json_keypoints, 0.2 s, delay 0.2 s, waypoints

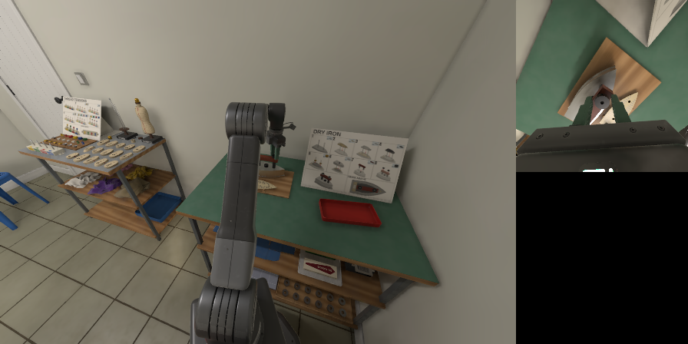R 632 -327 138, 0 0 -100, -99 -14 0, 34. Camera -84 -26 603, 77 -23 -60, -28 -96 0
{"arm": {"points": [631.9, -327.3, 257.7, 658.7, -323.6, 137.7, 605.0, -331.0, 137.7]}}

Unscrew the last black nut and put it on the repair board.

{"arm": {"points": [631.7, -327.6, 257.4, 639.9, -332.8, 137.4, 623.0, -321.8, 137.4]}}
